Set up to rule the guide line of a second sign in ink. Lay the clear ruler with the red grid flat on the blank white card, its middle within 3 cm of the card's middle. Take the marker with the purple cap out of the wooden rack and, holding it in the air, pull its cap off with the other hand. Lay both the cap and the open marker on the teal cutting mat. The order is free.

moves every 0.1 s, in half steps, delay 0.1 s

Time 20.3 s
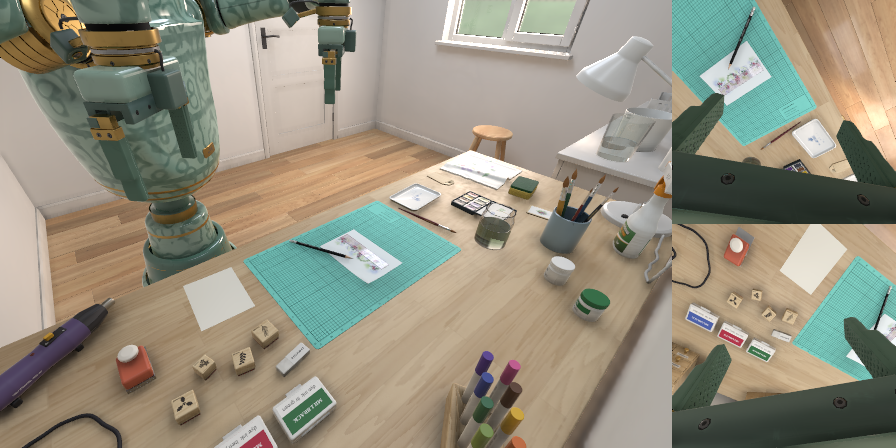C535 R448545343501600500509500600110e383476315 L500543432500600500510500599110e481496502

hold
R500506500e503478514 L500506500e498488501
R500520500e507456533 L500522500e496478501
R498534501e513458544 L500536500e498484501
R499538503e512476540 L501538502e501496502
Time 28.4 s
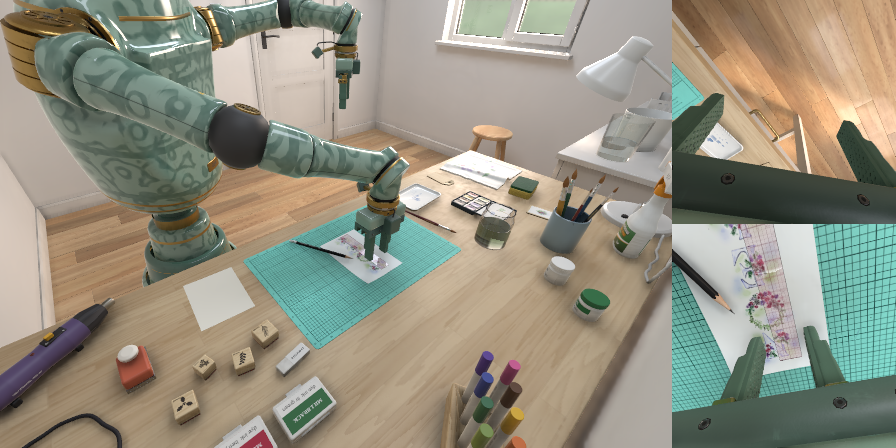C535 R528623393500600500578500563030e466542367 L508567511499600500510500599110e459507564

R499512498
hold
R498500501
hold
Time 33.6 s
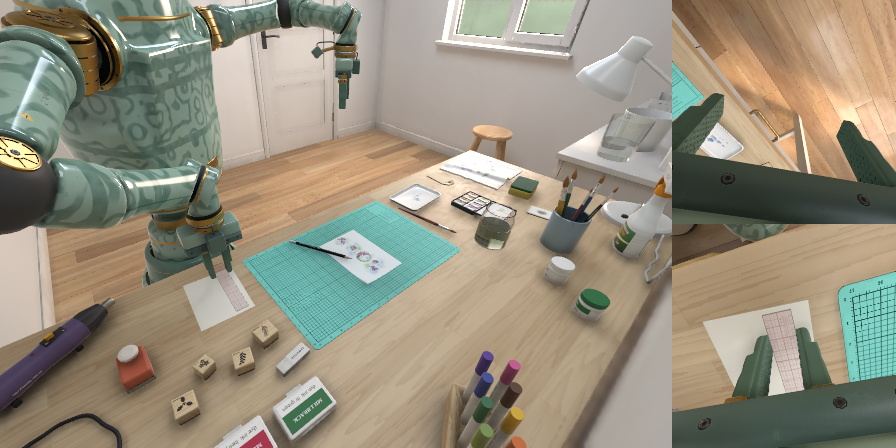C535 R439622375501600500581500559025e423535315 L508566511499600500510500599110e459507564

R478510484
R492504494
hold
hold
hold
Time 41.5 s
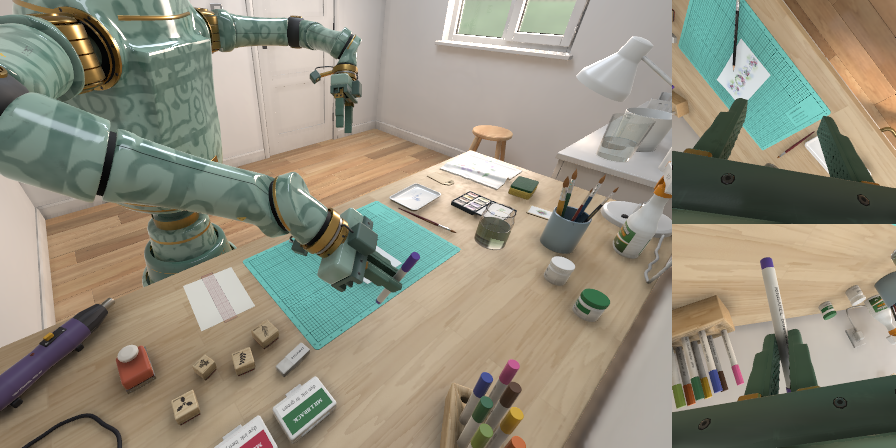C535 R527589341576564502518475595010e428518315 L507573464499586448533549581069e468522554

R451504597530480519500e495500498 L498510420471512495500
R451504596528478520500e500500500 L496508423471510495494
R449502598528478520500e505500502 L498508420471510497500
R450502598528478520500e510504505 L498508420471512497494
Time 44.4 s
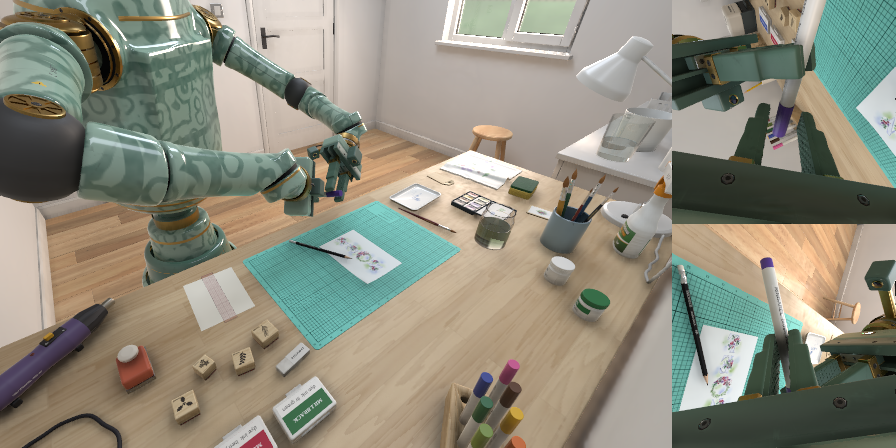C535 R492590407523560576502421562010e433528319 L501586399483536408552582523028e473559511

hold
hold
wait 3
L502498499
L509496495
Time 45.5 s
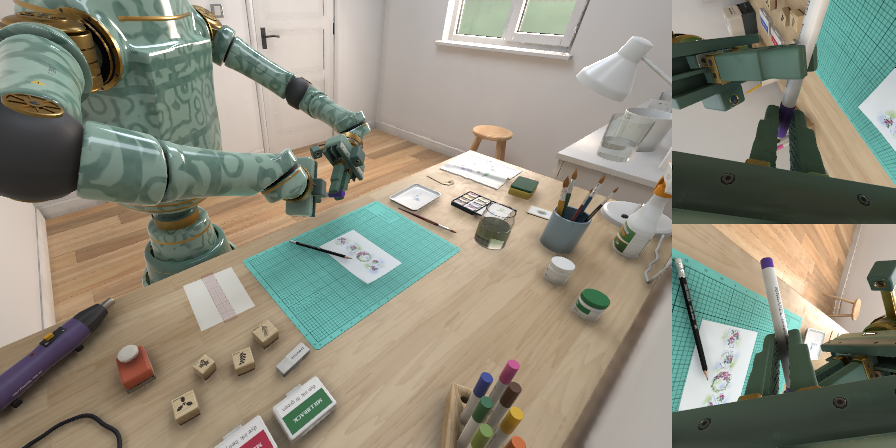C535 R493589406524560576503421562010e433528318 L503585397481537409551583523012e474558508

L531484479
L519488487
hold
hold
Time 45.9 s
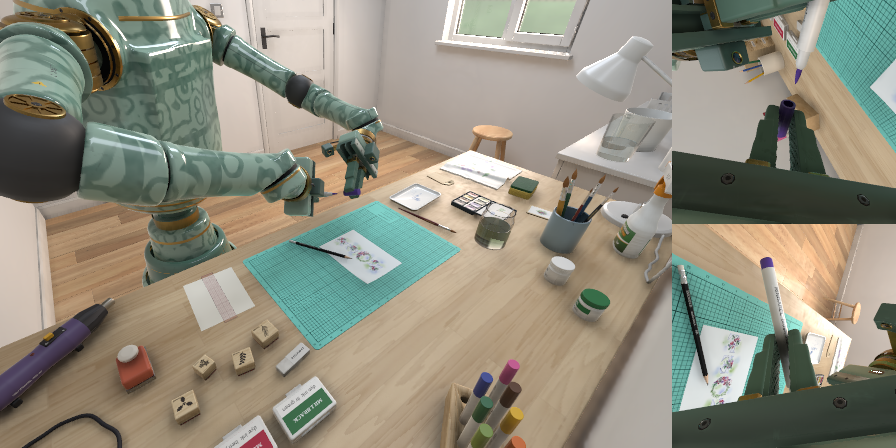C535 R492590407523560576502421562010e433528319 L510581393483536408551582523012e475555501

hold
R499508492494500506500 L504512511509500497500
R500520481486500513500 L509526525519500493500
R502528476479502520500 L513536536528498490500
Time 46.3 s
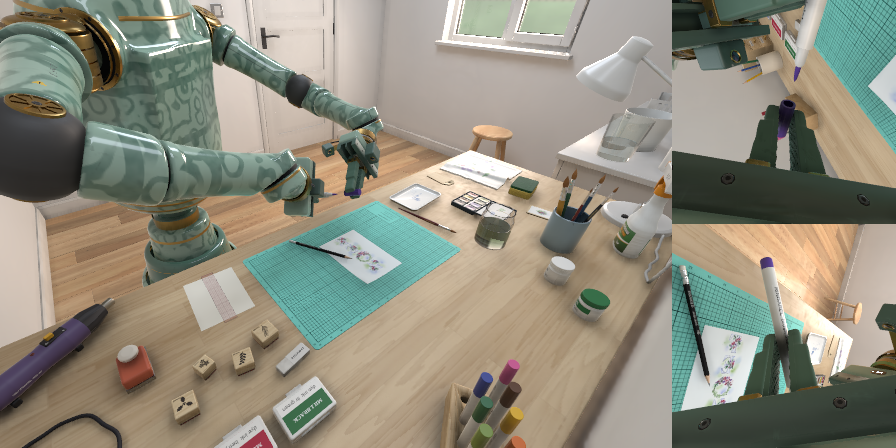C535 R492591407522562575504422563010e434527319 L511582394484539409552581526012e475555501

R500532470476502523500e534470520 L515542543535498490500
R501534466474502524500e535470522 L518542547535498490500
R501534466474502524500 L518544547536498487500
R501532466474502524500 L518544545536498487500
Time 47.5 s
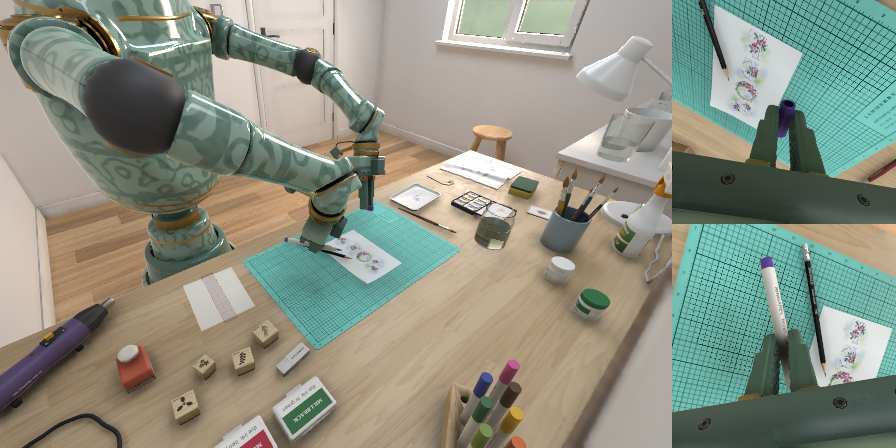C535 R492612386480592533535476590010e453523334 L522610423504592462565527572012e482538503

R499542473478500522500e525540540 L516548541533498491500
R499540479483500517500e519542536 L511546532528498490500
R497534486487502511500e512532528 L505538521519498493500
R497520492 L501520510509498497500
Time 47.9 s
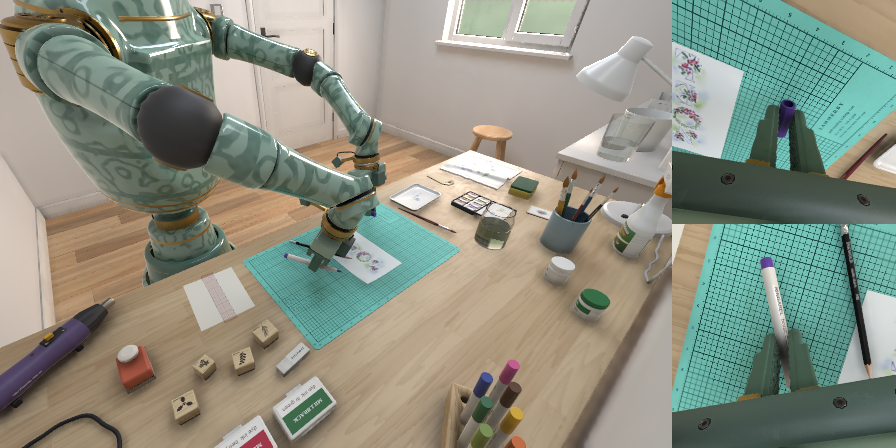C535 R492620380465592519538496592010e458531342 L525620432512598484565504576012e481539496

hold
hold
hold
hold
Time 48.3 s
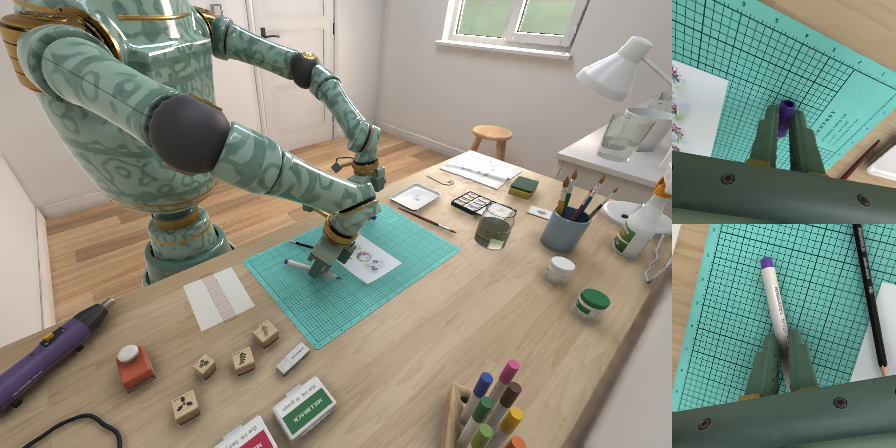C535 R492623379463591516539500592010e459533344 L526623433513598489564500577012e481540494

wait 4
R500502500 L498506501
R498508501 L498514501
R498510501 L498520501
R500508500 L500516500
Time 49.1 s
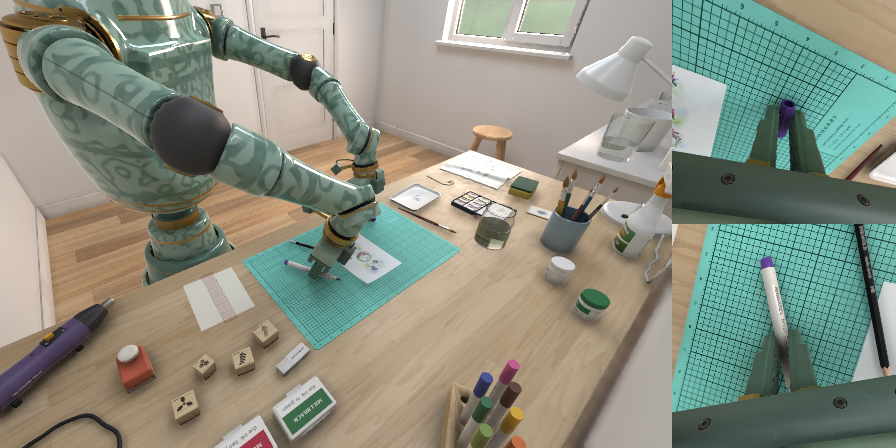C535 R492624379463591516539500592010e459534344 L526625433513598489564500577012e480541494

L500510500
R499502503500500500512 L500504500500500500510
hold
R500500500
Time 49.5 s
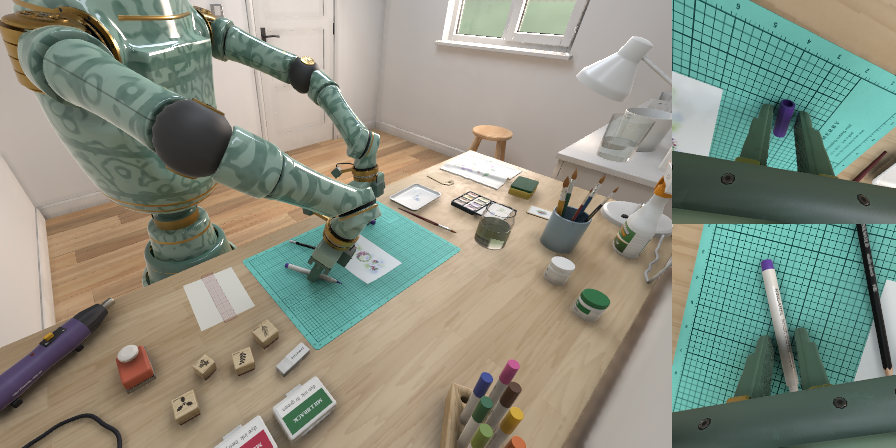C535 R492625379463591516539500592022e459534345 L526627433513598489564500577022e479542493

hold
R498496501500498500503 L498494501500500500503
R496472499 L496472501
R493444498498500501522 L495444504499500498523
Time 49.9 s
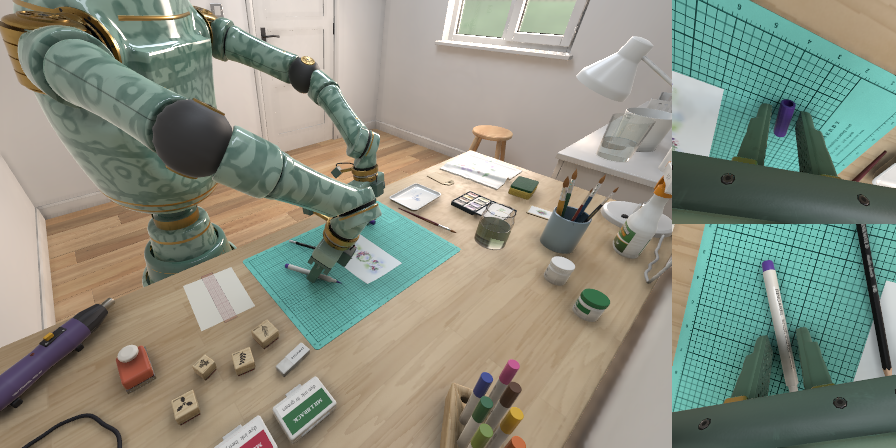C535 R492625379462591516538500592025e459534345 L526626433513598489564500577025e480542493

R484420497 L484418510
R472410499500500500512 L476408515500500500512
R472418499 L476418515e514438542
R478438499 L481440511
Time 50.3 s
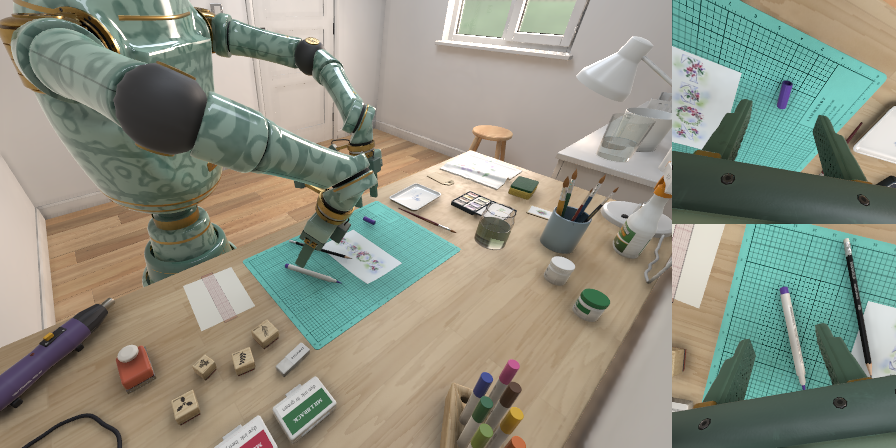C535 R488608379463592516539500592059e456524338 L522609435514598488564500577060e483532502

R489466498 L489466506
R496488499
hold
hold
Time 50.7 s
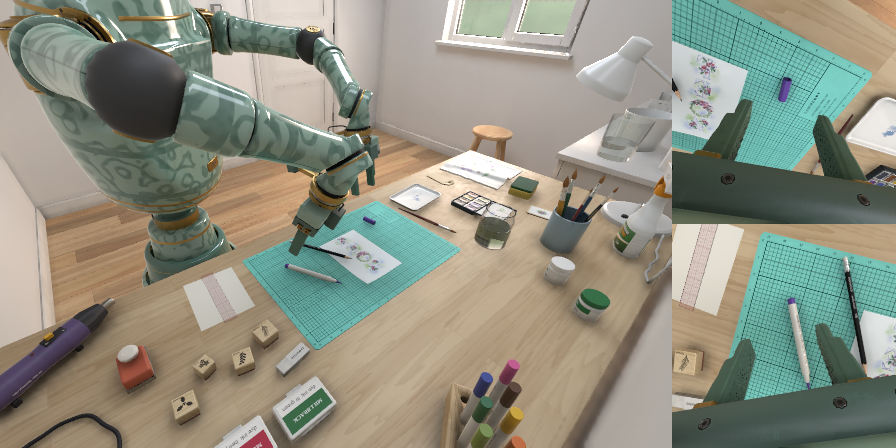C535 R486602379463591516539500592059e454519334 L520603437514598488564500577060e484525506

hold
hold
hold
hold
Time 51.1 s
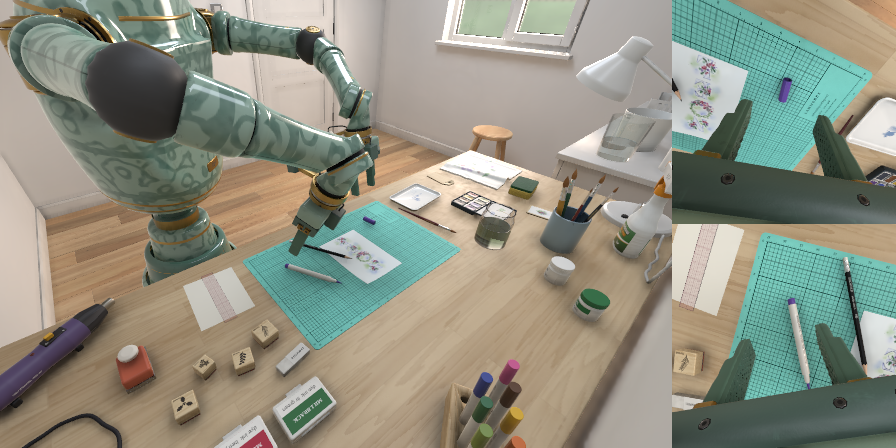C535 R486602379462591516538500592059e454519335 L520603437514598489564500577060e484525505

hold
hold
hold
hold
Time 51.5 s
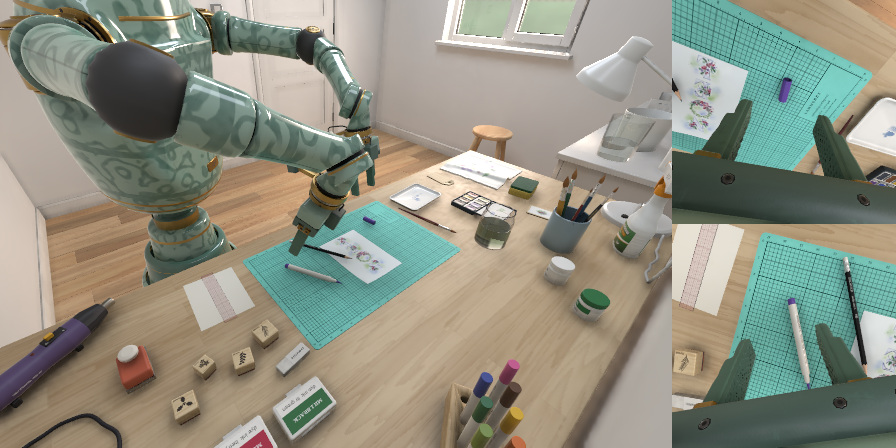C535 R486602379462591516538500592059e454519335 L520604437514598489564500577060e484526505

done
